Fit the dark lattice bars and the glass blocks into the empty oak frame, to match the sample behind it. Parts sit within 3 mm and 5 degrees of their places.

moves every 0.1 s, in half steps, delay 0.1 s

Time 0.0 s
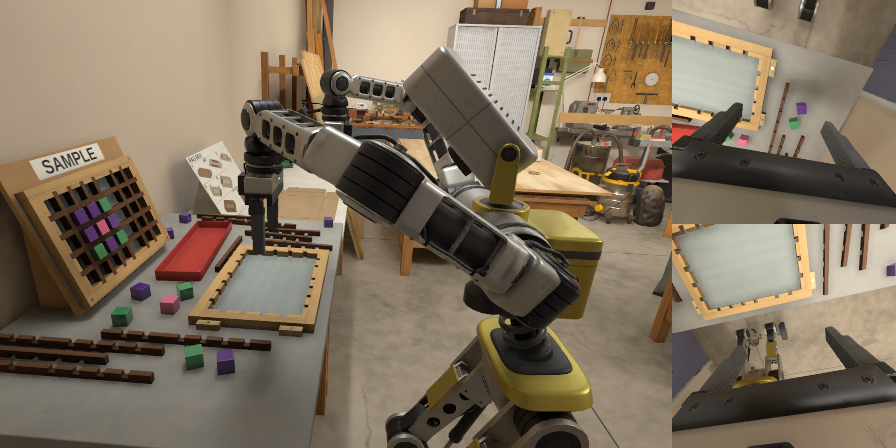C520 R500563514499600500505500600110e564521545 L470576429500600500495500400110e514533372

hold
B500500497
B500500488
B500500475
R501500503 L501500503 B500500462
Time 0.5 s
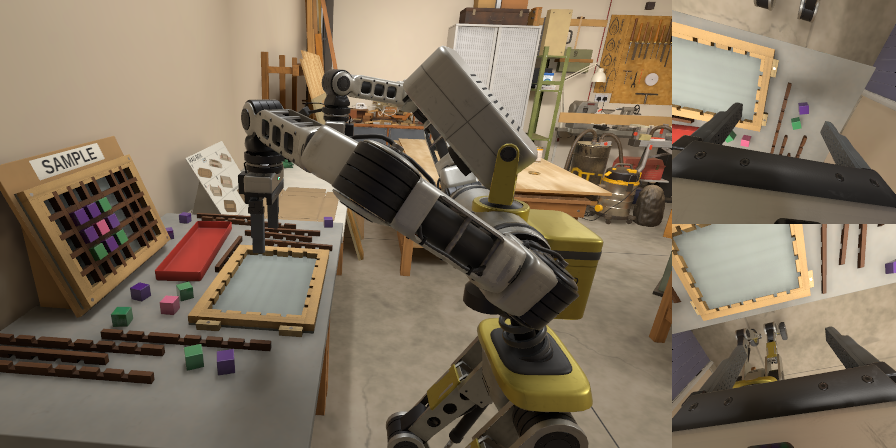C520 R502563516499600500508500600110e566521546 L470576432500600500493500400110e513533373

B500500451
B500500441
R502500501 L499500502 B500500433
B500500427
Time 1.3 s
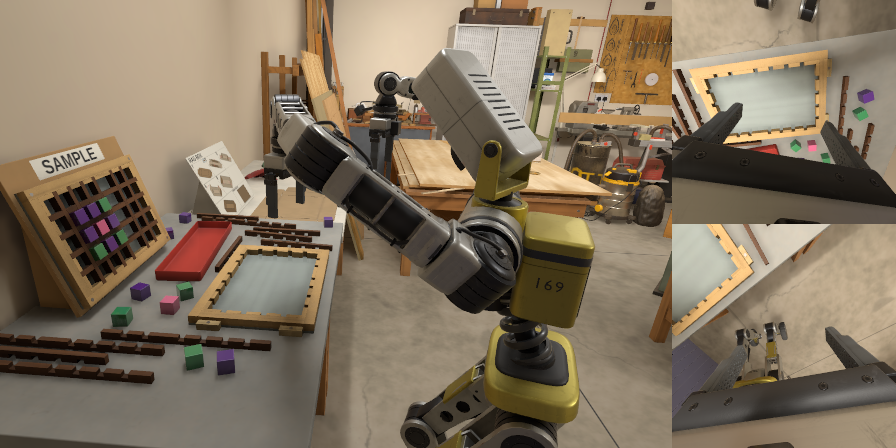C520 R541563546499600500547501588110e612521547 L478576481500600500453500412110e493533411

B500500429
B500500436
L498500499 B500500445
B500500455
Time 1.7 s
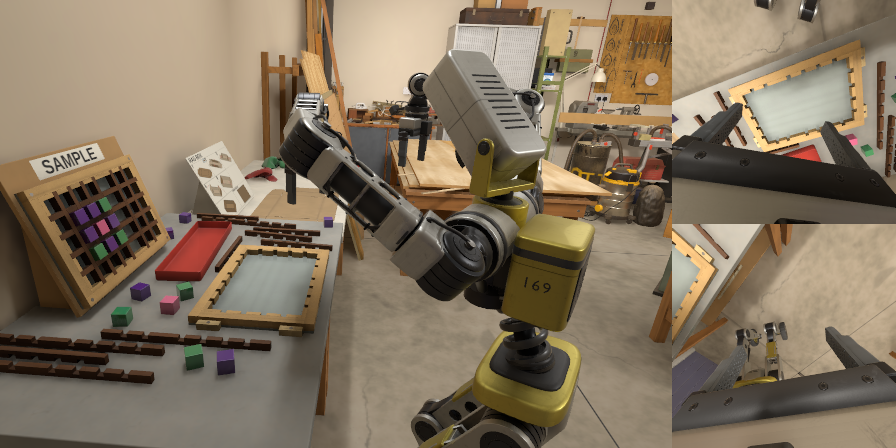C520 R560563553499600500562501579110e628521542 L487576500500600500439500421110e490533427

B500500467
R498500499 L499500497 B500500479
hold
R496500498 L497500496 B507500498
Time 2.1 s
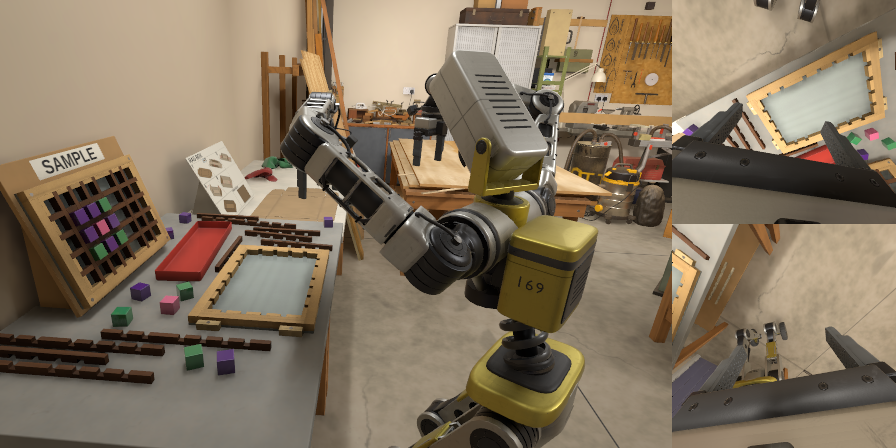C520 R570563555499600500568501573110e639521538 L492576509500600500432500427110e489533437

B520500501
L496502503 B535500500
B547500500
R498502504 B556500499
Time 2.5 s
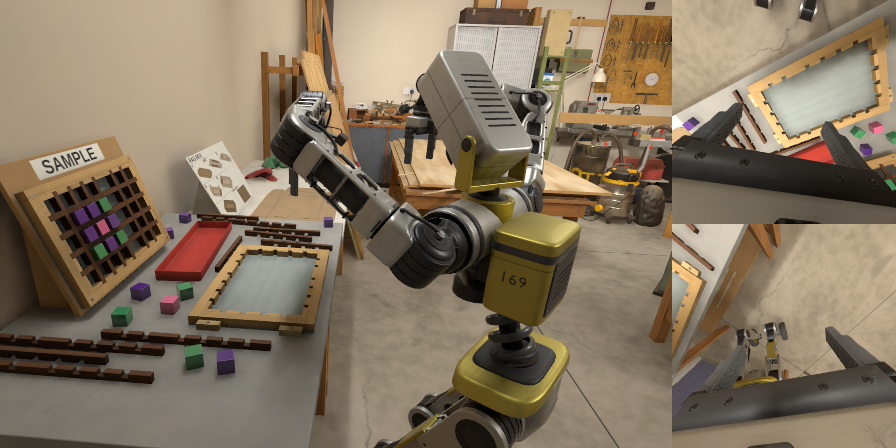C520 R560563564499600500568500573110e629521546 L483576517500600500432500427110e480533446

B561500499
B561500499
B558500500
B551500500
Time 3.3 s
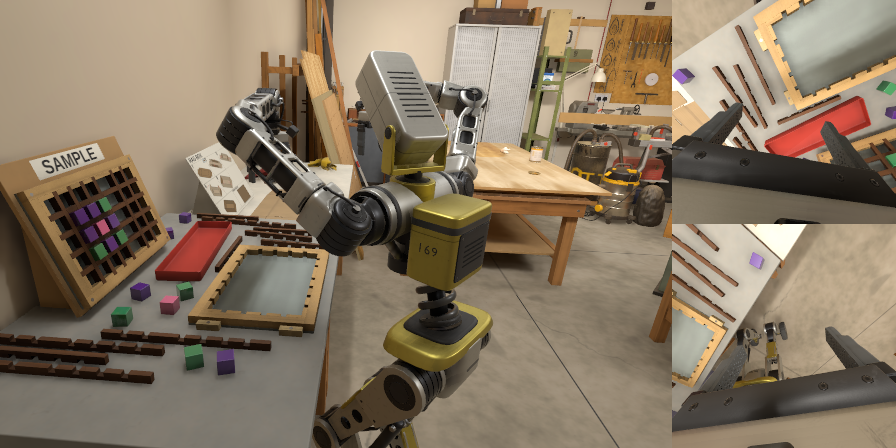C520 R531564591500600500569500573110e601521573 L454577544500600500432500427110e451533473

B499500517
B499500533
R496500500 B500500548
R496500498 L497500496 B500500560
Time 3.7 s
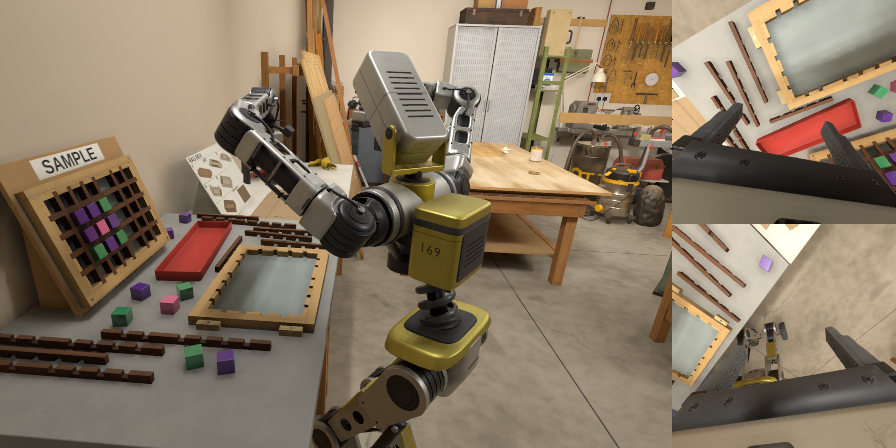C520 R525563589499600500564501577110e597521575 L450576537500600500437500423110e452533468

B501500568
B501500571
B500500571
B500500568
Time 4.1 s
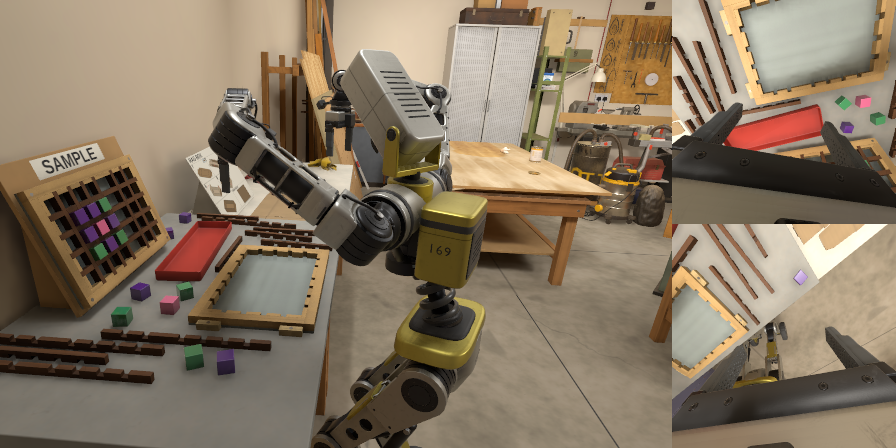C520 R499563579500600500544500590110e570521582 L438576512500600500456500410110e456533443

B500500561
B500500550
B500500536
L501500503 B500500520
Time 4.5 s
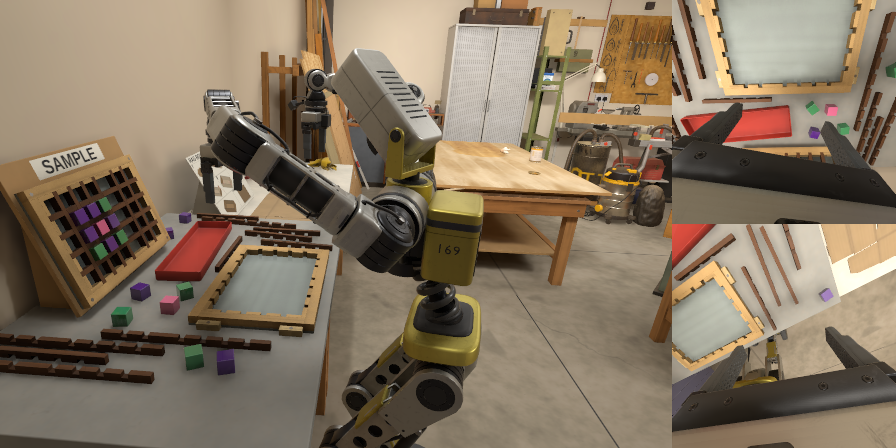C520 R485563570500600500531500595110e556521584 L434576495500600500469500405110e461533430

R501500503
R503500504
hold
L500500500
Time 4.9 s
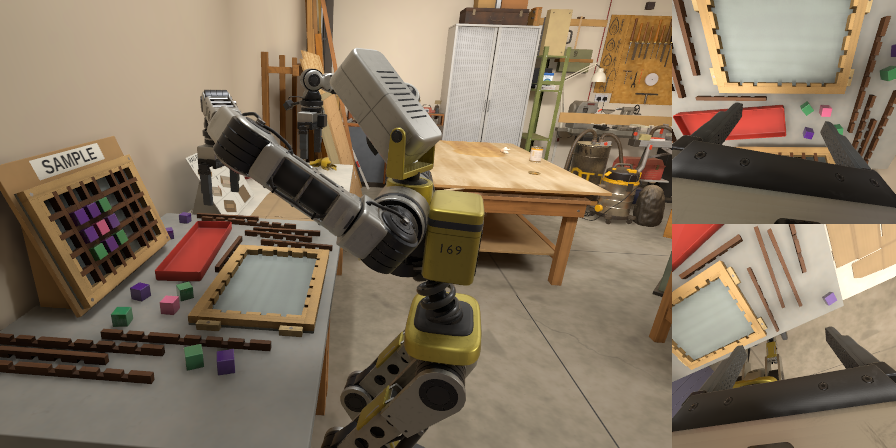C520 R483563569499600500529500596110e552521584 L434576493500600500471500404110e463533428

hold
hold
R504506500 L499508493500500500460
R511516501 L499518481500498500460
R529536501 L499538454500494500460
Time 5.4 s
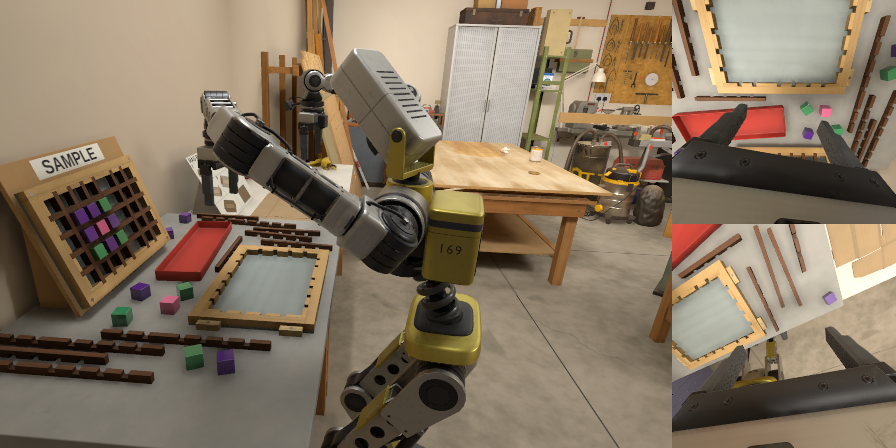C520 R484564569499600500529500596110e553521584 L434577492500600500471500404083e462533427

R546556503 L498554427500492500460
R562568503 L496566403500492500465
R572574504 L497570393500490500500e507528395
R579576505 L497570388500488500500e516530396
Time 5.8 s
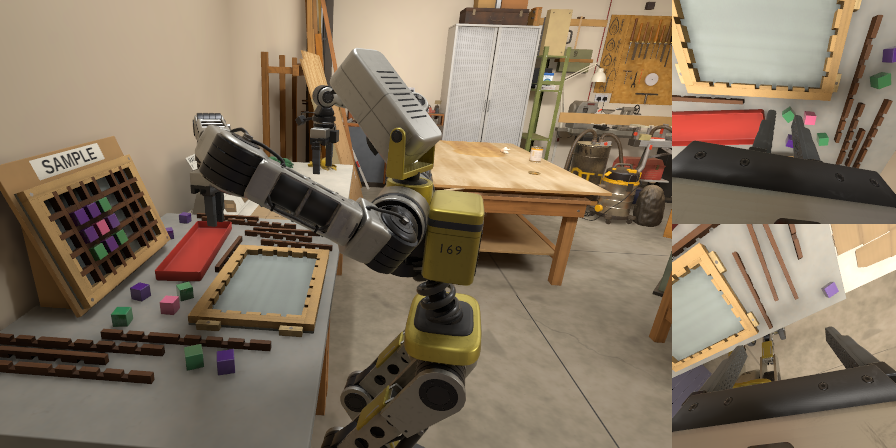C520 R494576569499600500529500596110e561528590 L433589475500600500477500403023e461537412

R579576508 L497568388500488500500e520536400
R574574505501500498500 L496568390500490500500e524542406
R568572504 L496568394498490499500e528544415
R548562503 L496560408498490499500e530540430
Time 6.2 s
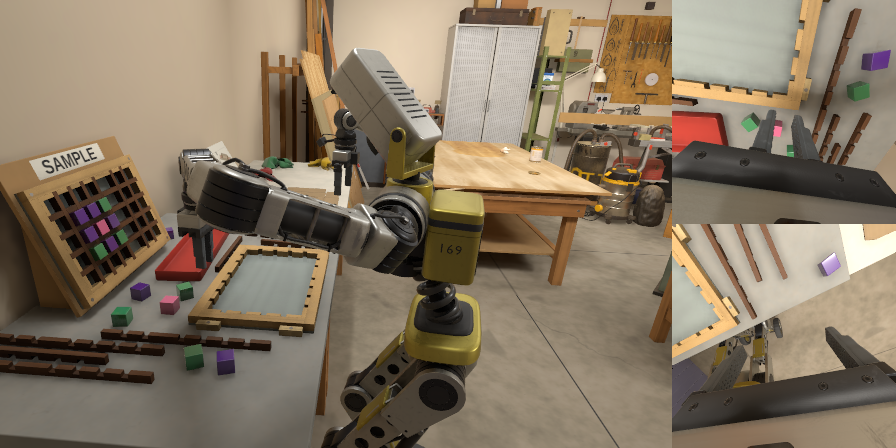C520 R510593570499600500529500596110e574549599 L432604452499600500485500401023e465545390

R528550503 L497552424500492500500e527536444
R519542503e487596504 L498546431500494500500e528532451
R512532502e498560499 L497552436498494499500
R508522502e499532497 L499558445498494499500
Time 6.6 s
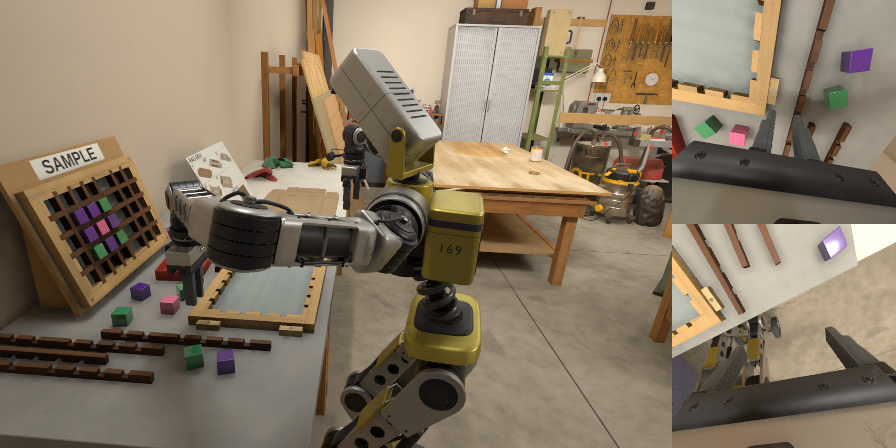C520 R516603571499600500529501596110e573577603 L432616435500600500491500400023e472553376

R502510501e498514499 L498548465
Re500502500 L499530484
R502500501 L499512497
L500506500
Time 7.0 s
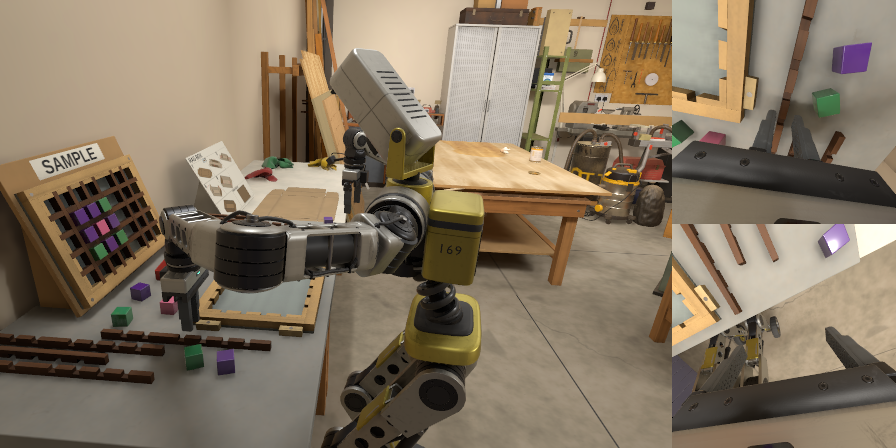C520 R517605571499600500529500596110e573582603 L431624429500600500493500400023e474558372

hold
hold
L500516500
L500532500502500501500
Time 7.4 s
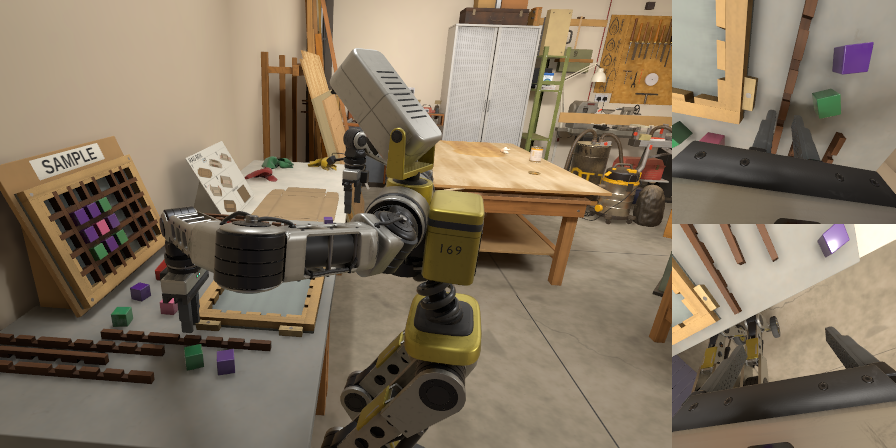C520 R517605571500600500529500596110e573582603 L431626429500600500493500400023e474558372

L500540500
L500538500
L500528500
L500516500
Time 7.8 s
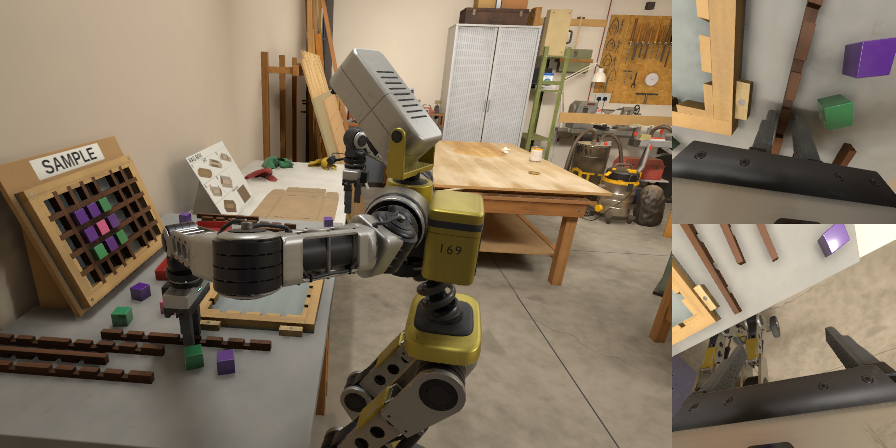C520 R517605571500600500529500596110e573582603 L431633429500600500493500400023e473560372

L500506500
hold
hold
L500500500500500500477
hold
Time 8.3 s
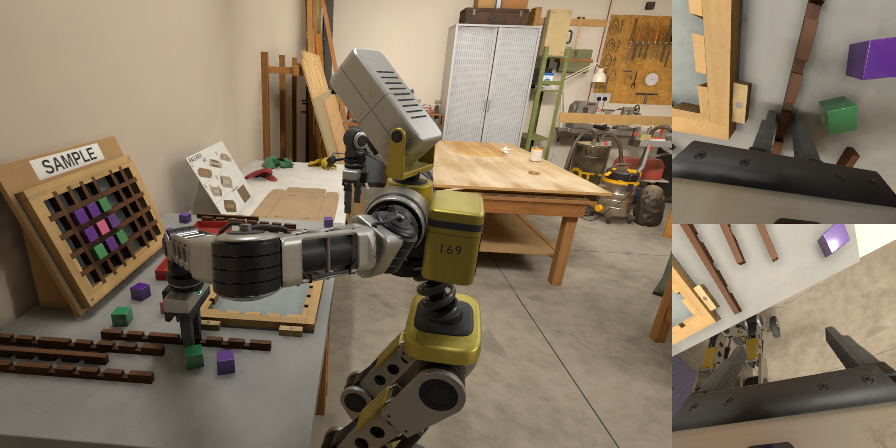C520 R517605571500600500529500596110e573582603 L431634429500600500493500400023e473561372

hold
hold
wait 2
L500480500
L504458502
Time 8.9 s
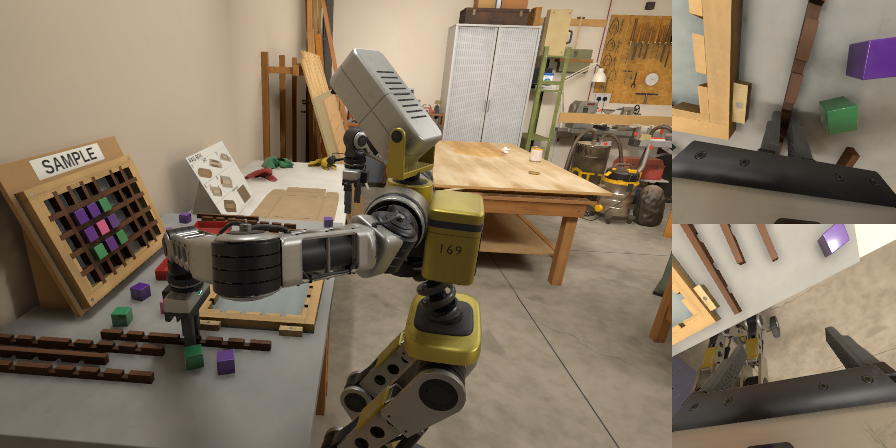C520 R517605571500600500529500596110e573582603 L431634429500600500493500400011e473561372

L511438513500510500500
L523432530500522500500e501472507
L544454559500544500500e489468521
L564482585498564499500
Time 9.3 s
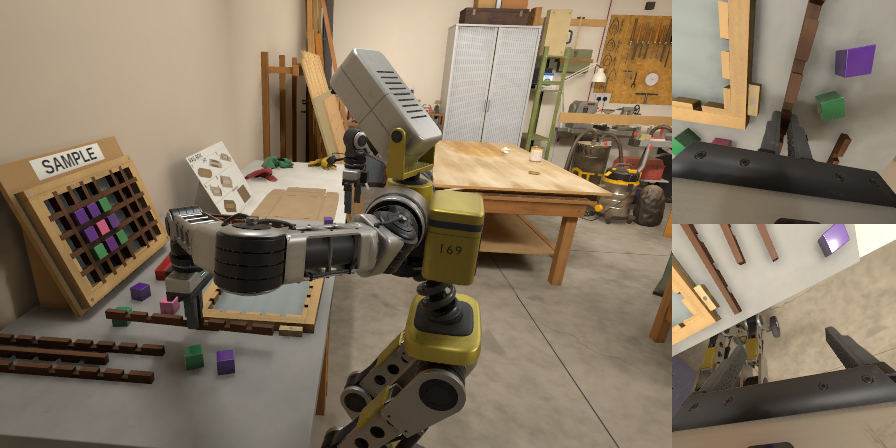C520 R517605571500600500529500596110e573582603 L434623432500600501485501401011e474558372

L578498601499576497500
L583500609501582498500
L588500613505584496500e454476580
L589500614505584494500e455478591
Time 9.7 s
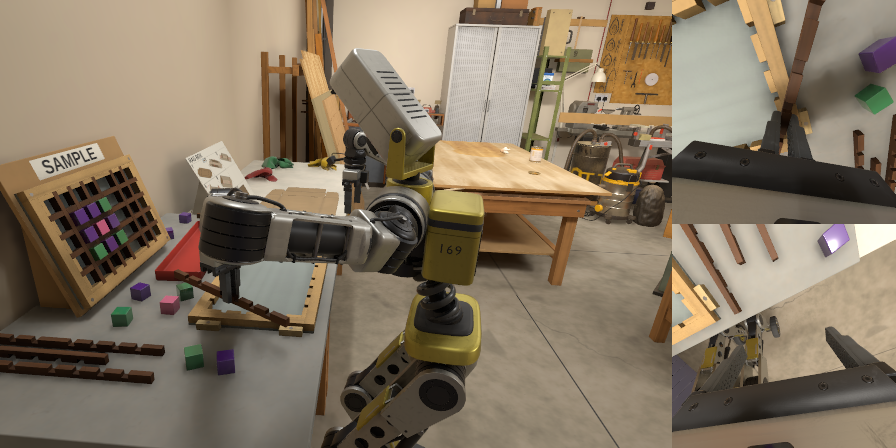C520 R517605571500600500529500596110e573582603 L449621452500600500437500422011e466552383

L590500612507584490500e457486604
L589502610506584489500e460496612
L579514600504576488500e466508613
L567526584503564490500e475518604
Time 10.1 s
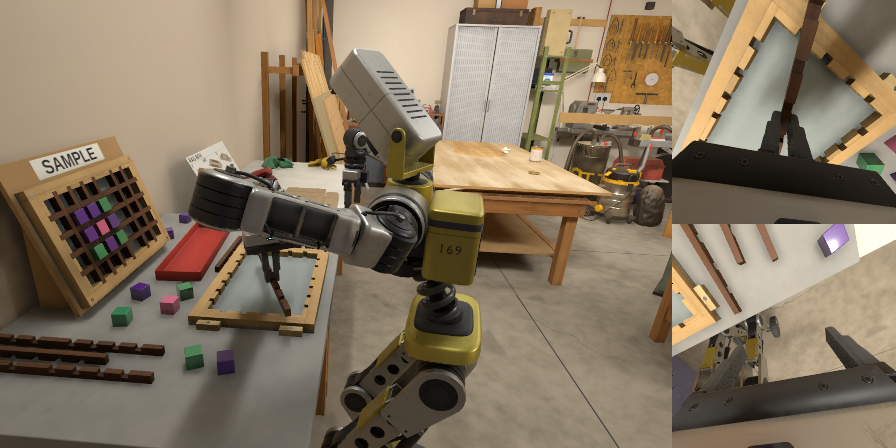C520 R517605571500600500529500596110e573582603 L468621475506600501404506473011e457549405

L544526554502540492500
L521522529502520496500
L506516510
L501510503
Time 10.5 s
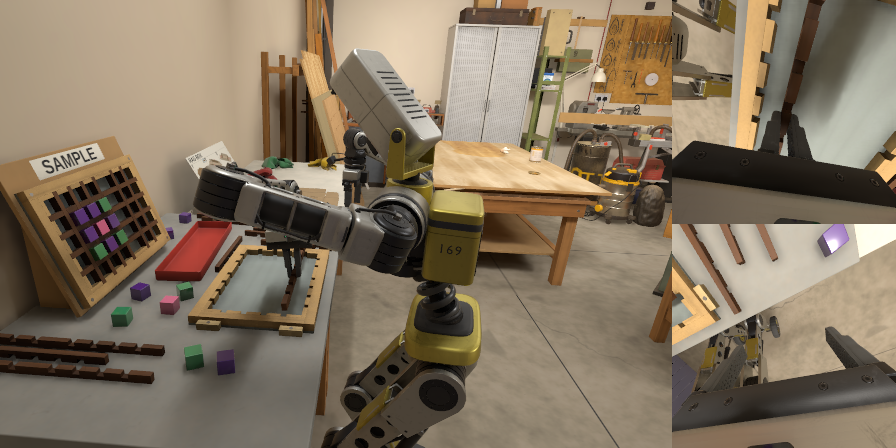C520 R517605571500600500529500596110e573582603 L479626488512599499401512507011e453553422

L500506500500500500500
L498504499
hold
hold
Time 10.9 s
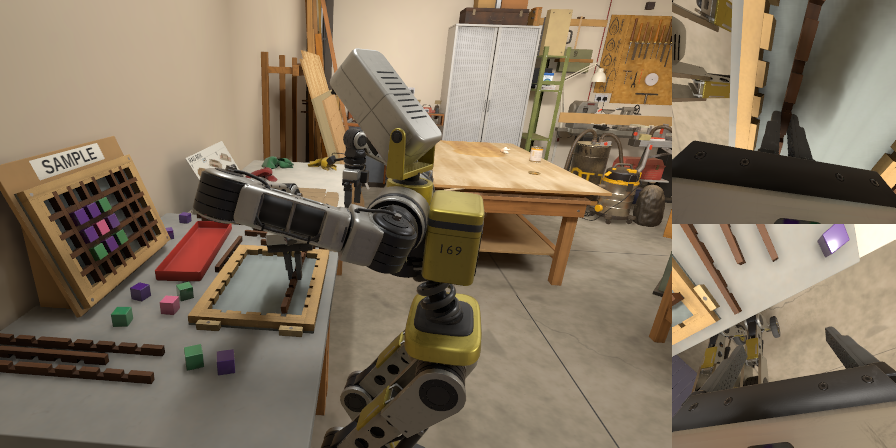C520 R517605571500600500529500596110e573582603 L479627488512599499401512507011e453553422

hold
L500502500
L500506500
L499508497
L498506495
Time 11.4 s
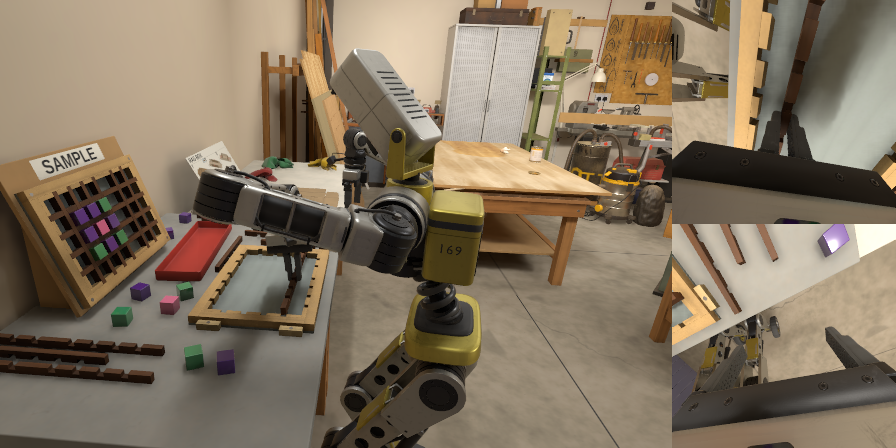C520 R517605571500600500529500596110e573582603 L478628488512599499401512507011e453554422

L498504495
L496502498
L494504499500500504500
L496508500502500510500
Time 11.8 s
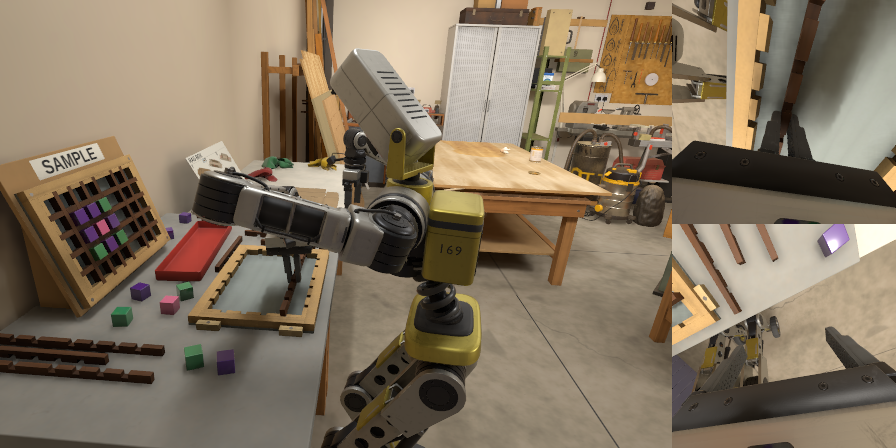C520 R517605571500600500529500596110e573582603 L478629487512599499401512507011e453554421

L496512500502500514500
L496512500502500514500
L496510500501500512500
L496510500500500509500
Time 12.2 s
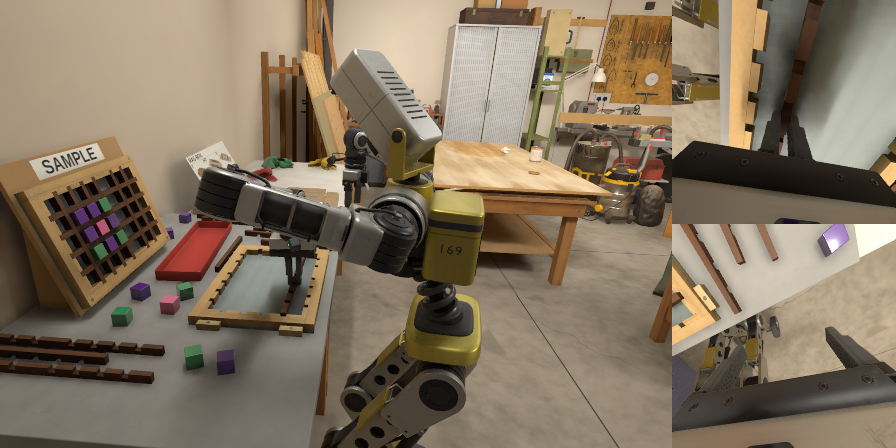C520 R517605571500600500529500596110e573582603 L478631487503600499400503507011e453553423

L497512501
L497510501501500503500
L497508501
hold
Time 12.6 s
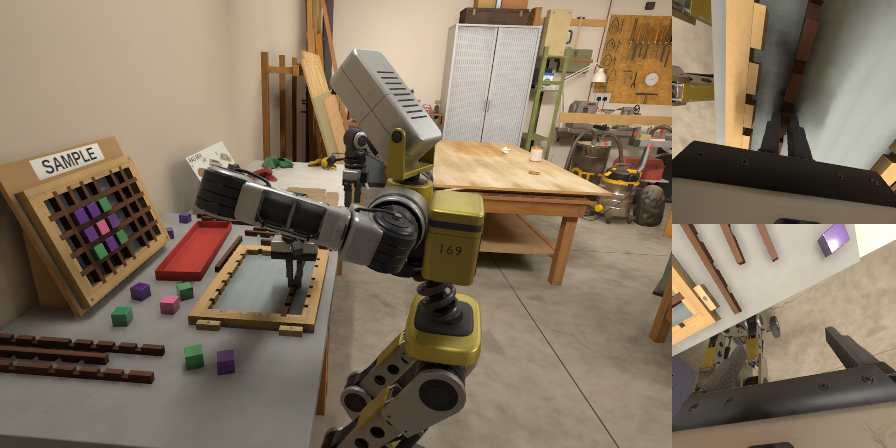C520 R517605571500600500529500596110e573582603 L478633488500600500400500507011e453553424

hold
L500500500
hold
hold
hold
L500500500500500500512
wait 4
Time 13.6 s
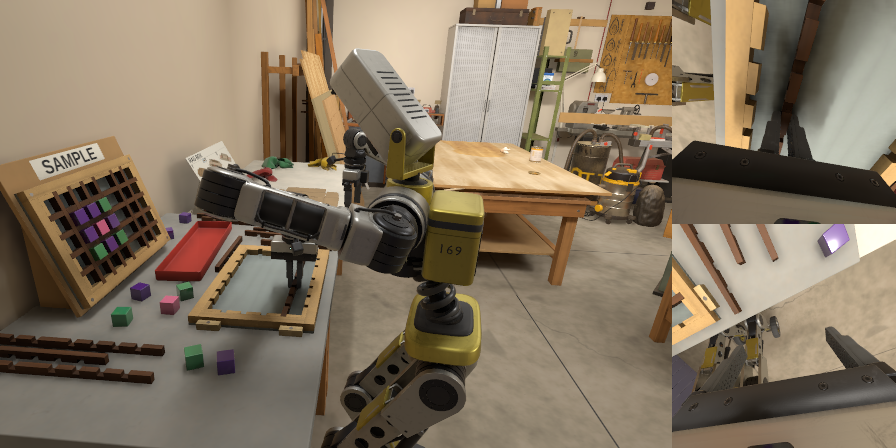C520 R517605571500600500529500596110e573582603 L478633488500600500400500507012e453553424

hold
L500494500
L497480501
L495462497500496500500
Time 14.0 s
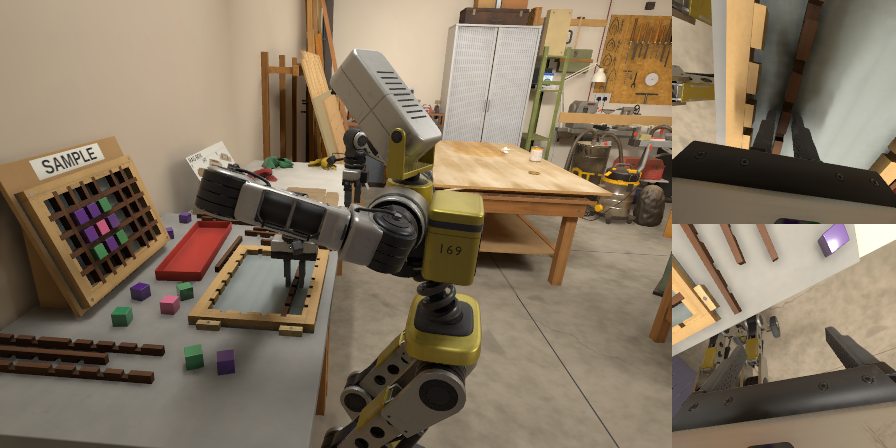C520 R517605571500600500529500596110e573582603 L478632488500600500400500507023e453553424

L490442493500488500500
L481442484500474500500
L466464471500452500500
L452488457500434500500e512488443
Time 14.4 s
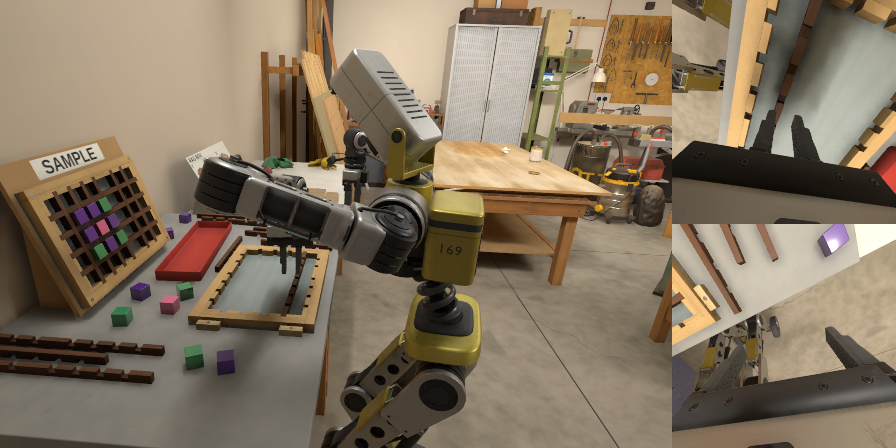C520 R517605571500600500529500596110e573582603 L475621485500600500400500493023e455548419

L444500451498422499500e513492441
L444502448498416499500e514498442
L442500447500416500500e515504440
L442500447500416500500e516502443
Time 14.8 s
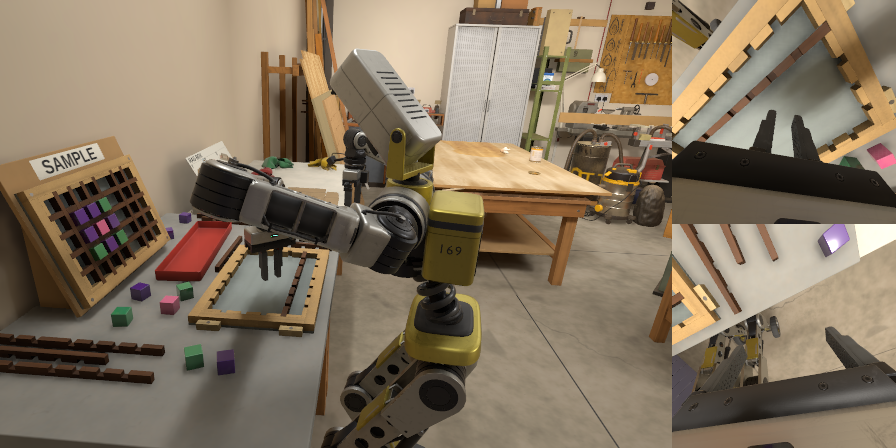C520 R517605571500600500529500596110e573582603 L463621475501600500421500439023e458547407

L442500447499416502500e517502450
L441500449499416502500e517504455
L439500448500414500500e518504457
L440500446500414500500
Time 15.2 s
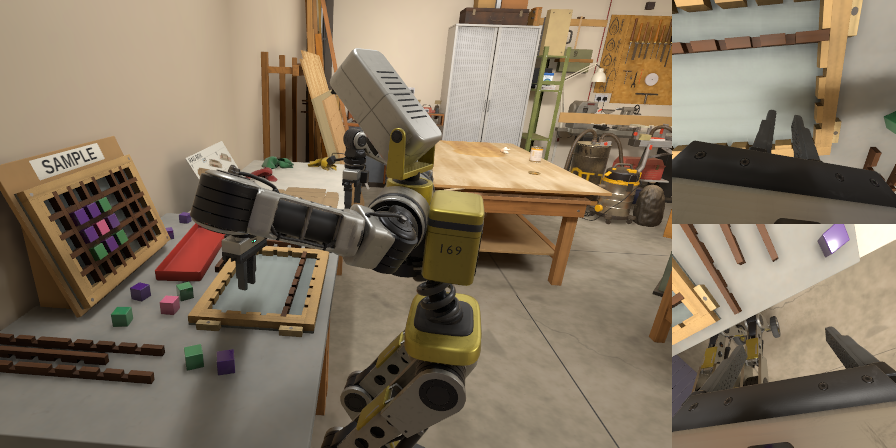C520 R517605571500600500529500596110e573582603 L449621462500600500479500402023e462548393

L442500447500416500500
L442500447498416499500
L442500447498416499500e514502478
L442500447499416502500e512502481
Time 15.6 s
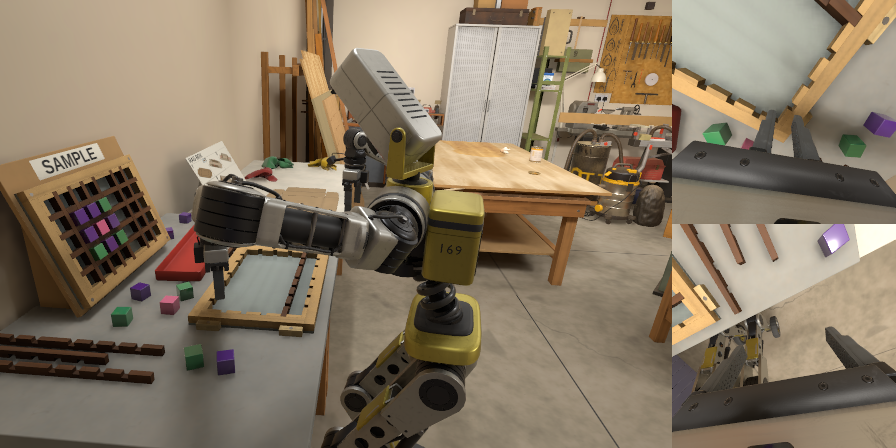C520 R517605571500600500529500596110e573582603 L437621451501600500541500409023e465549387

L441498449499416502500
L442500447500416500500e505520482
L442502447500416500500
L442502447499414502500
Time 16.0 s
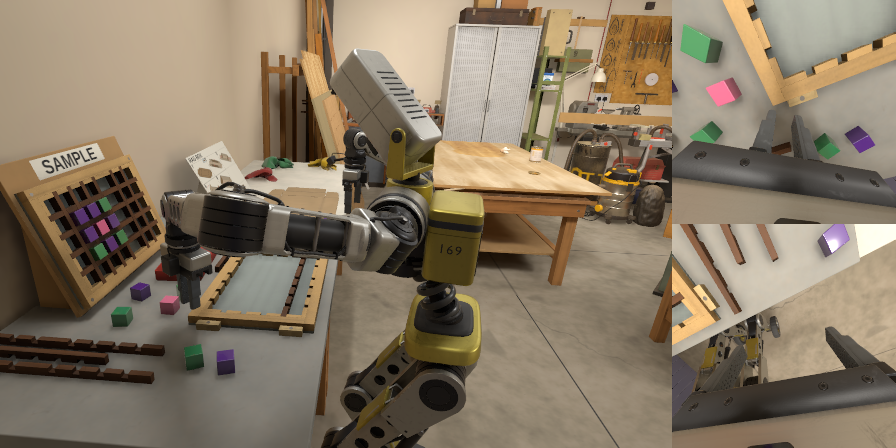C520 R517605571500600500529500596110e573582603 L426621441501600500582500443023e467551384

L441500449499414502500
L441500449500416500500
L442500447500416500500e493516501
L442500447500416500500
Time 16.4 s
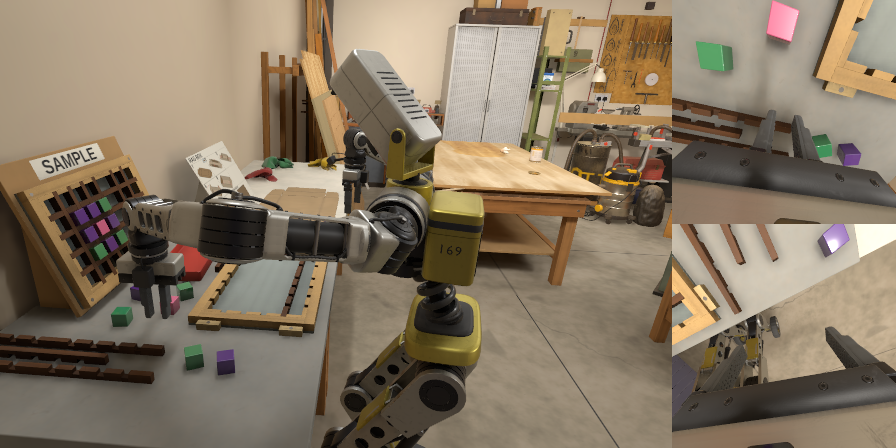C520 R517605571500600500529500596110e573582603 L411620428500600501599500511023e466555383

L442500447502416501500
L441500449504416505500
L438500450509416509500
L437500452511416513500
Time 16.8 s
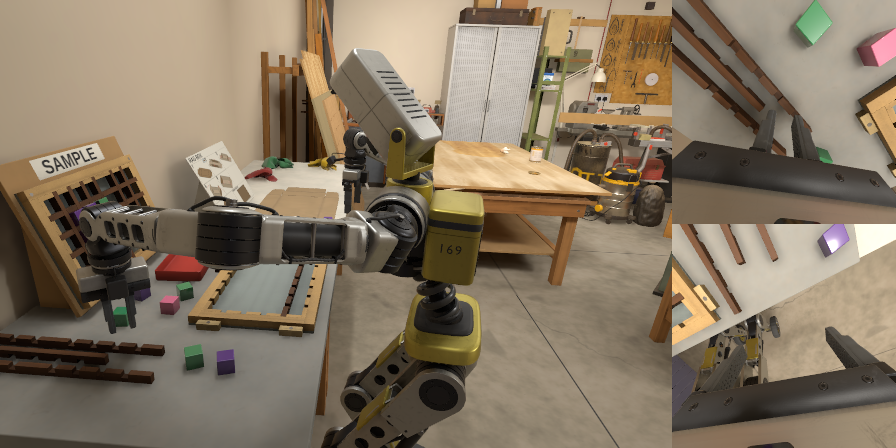C520 R517605571500600500529500596110e573582603 L400621419498600503579500561023e465556384

L436498449513416518500
L438502450511418522500
L443510454507428522500
L454516463502444517500
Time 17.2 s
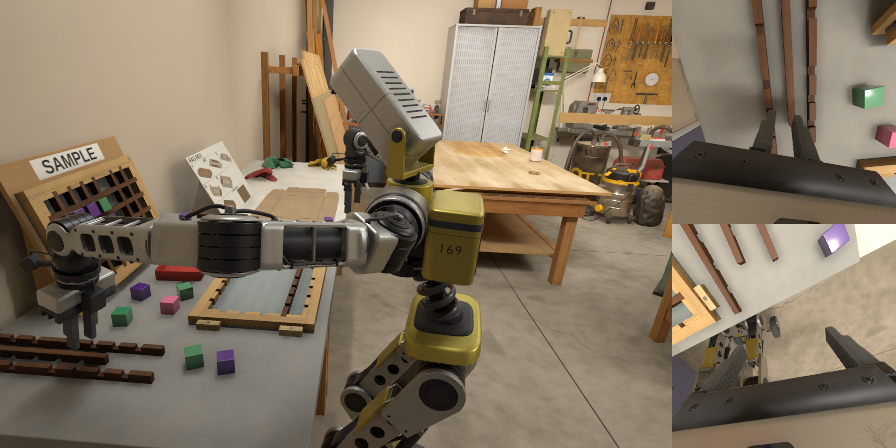C520 R517605571500600500529500596110e573582603 L387621408482598506530499596023e465559382

L473516479501466512500
L488512489501482507500
L496508495
hold
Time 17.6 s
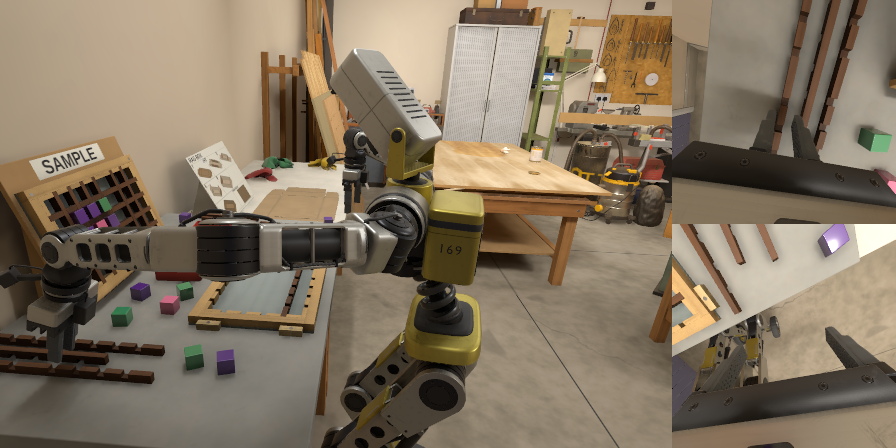C520 R517605571500600500529500596110e573582603 L382624404474597502507500600023e465561382

hold
hold
L502514501
L502530501
L500540500
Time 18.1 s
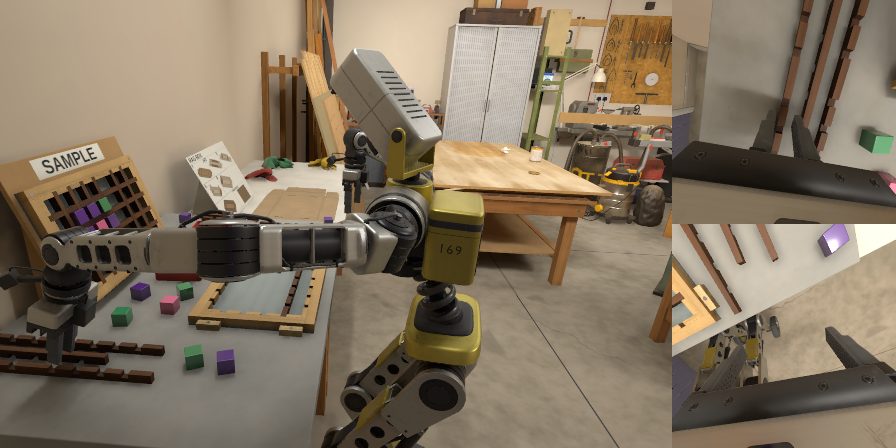C520 R517605571500600500529500596110e573582603 L382625404474596502507500600023e465561382

L500538500
L500526500
L500514500
hold
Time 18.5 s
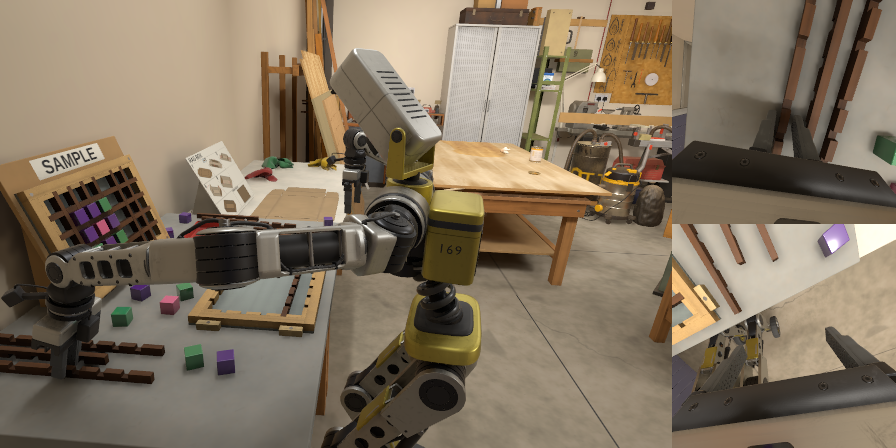C520 R517605571500600500529500596110e573582603 L382633404474597502507500600023e464564383

hold
L500500500500500500477
hold
hold
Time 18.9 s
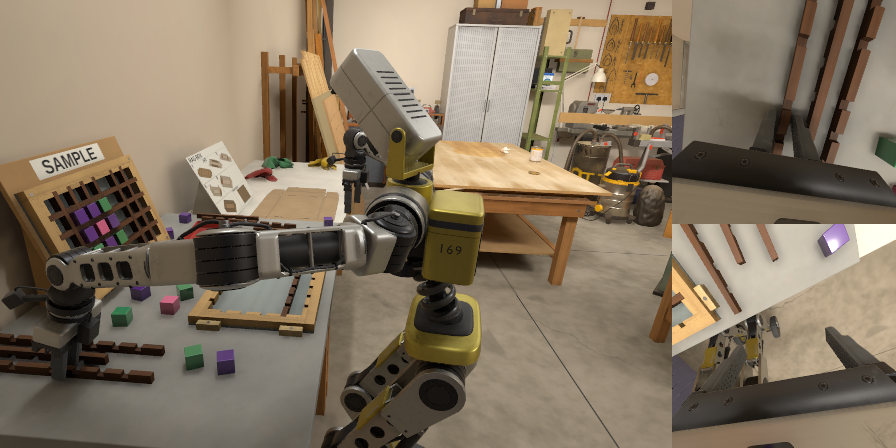C520 R517605571500600500529500596110e573582603 L382633404474597502507500600021e464564383

hold
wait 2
L502484501
L504464502
L512440511
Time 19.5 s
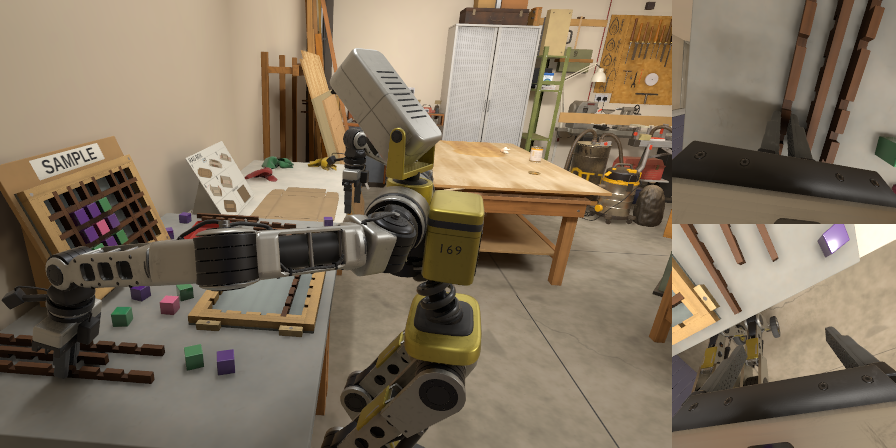C520 R517605571500600500529500596110e573582603 L382631404474597502507500600011e464563382

L526430523
L555450547
L581480569499500497500
L597496587
